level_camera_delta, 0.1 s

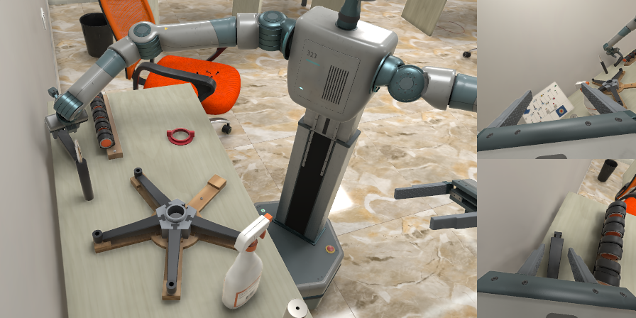R -545 1023 1166, -34 82 46, 80 0 60, 60. L 432 626 554, -99 7 -15, -11 41 90, 128. Base. Camera 1092, 6 68 73, 100 -9 0

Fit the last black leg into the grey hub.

R501503500500501500500 L500500500500500500500 B500500500
